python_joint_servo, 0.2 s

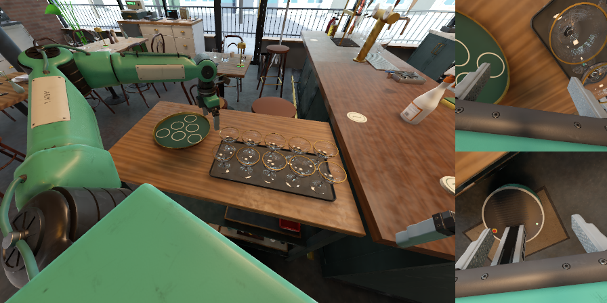R joints 113 60 -80 140 -61 100 -96, 349 -223 281, 0 -1 -100, 0 -100 1, 110. L joints 122 65 -122 106 101 -82 7, 563 404 169, 1 -1 -100, -50 -87 0, 110. Torso joints 621. Base. Camera 143 51 563, 57 36 -74, 53 -85 0
right.servo_j([1.967, 1.053, -1.390, 2.448, -1.056, 1.740, -1.684])
right.gripper.move(0.110)
left.servo_j([2.132, 1.134, -2.132, 1.858, 1.761, -1.439, 0.131])
left.gripper.move(0.110)
torso.move(0.621)
base.move(0.000, 0.000, 0.000)

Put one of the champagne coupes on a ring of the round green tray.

right.servo_j([1.966, 1.053, -1.390, 2.449, -1.057, 1.739, -1.683])
left.servo_j([2.123, 1.035, -2.131, 1.861, 1.795, -1.400, 0.213])
